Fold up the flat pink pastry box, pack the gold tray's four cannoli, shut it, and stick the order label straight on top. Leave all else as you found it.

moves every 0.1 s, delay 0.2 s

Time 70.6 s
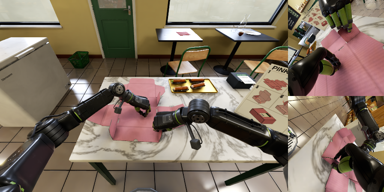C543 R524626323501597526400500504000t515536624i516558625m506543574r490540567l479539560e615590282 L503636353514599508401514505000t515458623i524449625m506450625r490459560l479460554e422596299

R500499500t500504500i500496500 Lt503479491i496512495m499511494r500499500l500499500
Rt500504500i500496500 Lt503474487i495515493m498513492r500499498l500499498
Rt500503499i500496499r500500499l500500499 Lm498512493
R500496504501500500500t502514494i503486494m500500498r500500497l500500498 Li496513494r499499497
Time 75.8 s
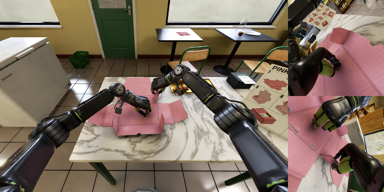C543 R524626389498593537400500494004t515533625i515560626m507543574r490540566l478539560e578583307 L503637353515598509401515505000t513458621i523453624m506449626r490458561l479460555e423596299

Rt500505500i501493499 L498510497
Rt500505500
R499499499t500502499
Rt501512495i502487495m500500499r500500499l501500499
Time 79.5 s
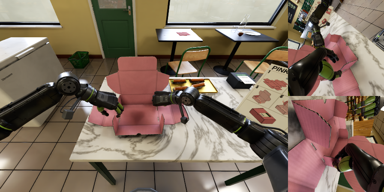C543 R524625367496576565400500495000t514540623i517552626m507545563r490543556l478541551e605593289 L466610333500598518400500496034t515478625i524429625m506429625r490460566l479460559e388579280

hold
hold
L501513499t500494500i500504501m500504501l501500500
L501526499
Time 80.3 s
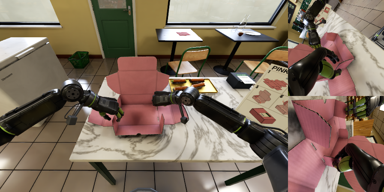C543 R524625367496576565400499495000t514540623i517552626m507545563r490543556l478541551e605593289 L466620333500599517400500496024t515472625i524433626m506433626r490460566l479461560e388583278

Lt500495500i500507500m500506500
Lt500495500i500506500m500506500
L501500500t499495500i500507500m500506500
Lt499495499i500507499m500506499
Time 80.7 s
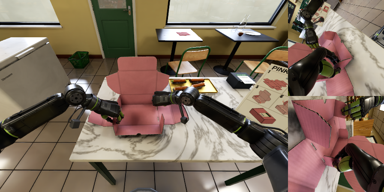C543 R524625367496576565400499495000t514540623i517552626m507545563r490543556l478541551e605593289 L467623333499598517400500496010t516466625i524442626m506441626r490460566l479461560e388584278

L501499499t500494499m500506499
Rt507526488 Lt500496499i499503499m500502499
L501499499t501490497i498505498m500503498r500500498l500500498
L501499500t502484494i497508497m499505497r500500497
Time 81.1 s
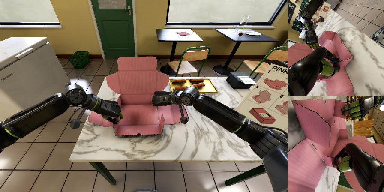C543 R524625367496576565400499495000t514540623i517552626m507545563r490543556l478541551e605593289 L467623333500598517400500496000t515463625i525447626m506448625r490460566l479461560e388584278

Lt502482493i497509496m499507496l501500497
Li497510496r500500497
Li498510496m500508496r500500497l501500497
L501499499
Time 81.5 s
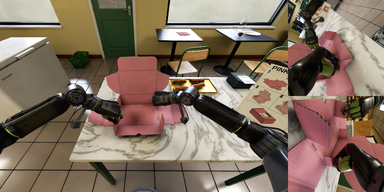C543 R524625367496576565400499495000t515540623i517552626m507545563r490543556l478541551e605593289 L467623333500598517400500496000t515461624i524447626m506448625r490460563l479461558e388584278

L501499501r499500497l500500498
L501498508502500500500l500500498
L501498517504500500500r500499497l500500498
L501502520505500501500
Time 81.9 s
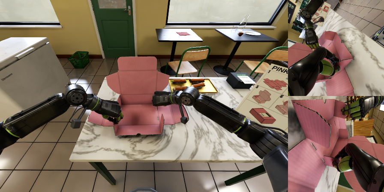C543 R524625367496576565400499495000t515540623i517552626m507545563r490543556l478541551e605593289 L467623334500598518400500496000t515461624i524448626m507448625r490460560l479461554e389584279

L501507520505500501500i498507497m498509495r500499498l500499498
L500512518505500500500
L499518517504499500500m498511494r499499499
L499523515504499500500
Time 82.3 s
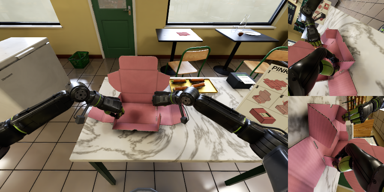C543 R524625367496576565400500495000t515540624i517552626m507545563r490543556l478541551e605593290 L468624343499597525400500496000t513460624i524450625m507445626r490459557l479460552e392586282

L499525512504500501500t507485495m499512494r500498499l500499499
L498519506
Lt510484495i499504499
hold
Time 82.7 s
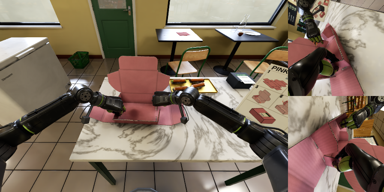C543 R524625367496576565400499495000t515540623i517552626m507545563r490543556l478541551e605593289 L468630349499595531400500496000t510460623i523451624m506445625r490458556l478459551e394589282

hold
L497509499497502501500t512476489i497509496m500516491
L494512502494505501500t512472487i497510495m499517490
L493513503493506501500t513472487i497511495
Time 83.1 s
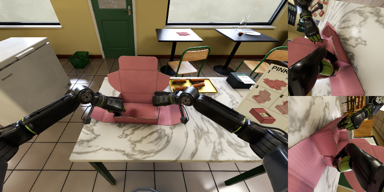C543 R524625367496576565400499495000t515540624i517552626m507545563r490543556l478541551e605593289 L467631350499595531400500496000t510460624i524450625m505446625r490457556l478459551e394589283

L494512502494506500500
L495511499496504501500i496513494m497517490
hold
L497508496
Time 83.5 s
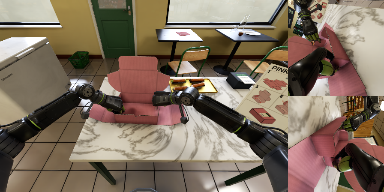C543 R524625367496576565400499495000t515540623i517552626m507545563r490543556l478541551e605593289 L465633352502597524400501504000t513460624i525448625m509447625r490457556l478459551e397589286

Rt505525488i506470483
hold
Lt512472486i495515493
R500507498503502499500
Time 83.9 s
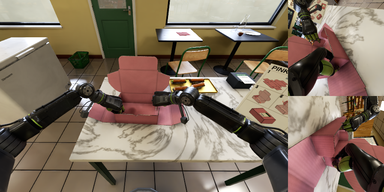C543 R524625367496576565400499495000t515540624i517552625m507545563r490543556l478541551e605593289 L465633352501597524400500504000t513460624i525448625m507448625r490457556l478459551e397589286

R499510495510504499500
R499512493513506499500
R500512494513506498500
R500510496512504495500
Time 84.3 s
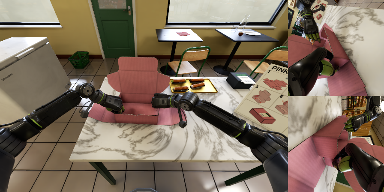C543 R523626365500567575400500500000t515540623i517551625m507545563r490543556l478541551e606598285 L465633352501597524400500504000t513460624i524448625m507448625r490457556l478459551e397589286

R500509498511502493500
R500508499510501491500 Lt513472486
R500507500508500488500
R500508500507499487500
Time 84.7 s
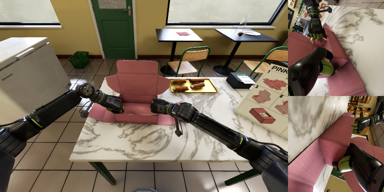C543 R523628364508551585400509504000t515539624i517551625m507545563r490543556l478541551e604605281 L465633353501597524400500504000t513460624i524448625m507448625r490457556l478459551e397589286

R500508500507499487500
R500508500508499488500t506528488i506472485
R500510499508498487500
R501511498507499490500t502529486 Lt514472486
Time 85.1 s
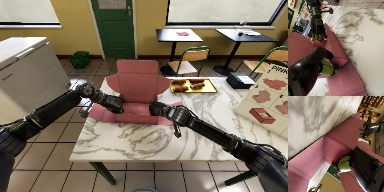C543 R523627365514539591403525504000t516538624i517550625m507545563r490543556l478541551e602606282 L465633353501597524400500505000t513460624i524448625m507448625r490457556l478459551e397589286

R501512498
hold
hold
L498507497t510480491i497511495m498512493
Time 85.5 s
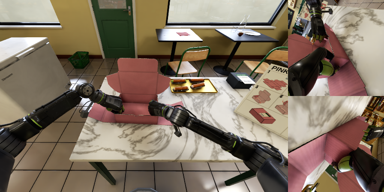C543 R523627365515537592405532503000t516538624i517550625m507545563r490543556l478541551e602605283 L465633353501597524400500505000t514460624i524448625m507448625r490457556l478459551e397589286

L498505498t503494498i499503499m499504498
L499503498t500501500i500499500m500499500
L499501499500500500500t500503500i500497500m501496500
L499498499t500504500i501491501m501493500
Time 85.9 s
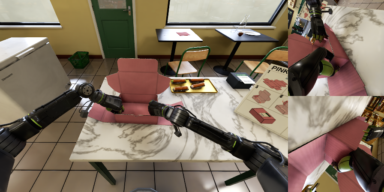C543 R523627365515537592405532503000t516538624i517550625m507545563r490543556l478541551e602605283 L465633352501597523400500505000t513462624i524447626m506448625r490457556l478459551e397589286

L500494500501500500500t501518500i500480500m500482500r500501502l501502503
R503511499505500498500 L501488500t501515500i500483499r500502506l500502505
L500484500501500499500t501510500i500490499r500502505l500501504
L499479501501500498500r500503504l500501505
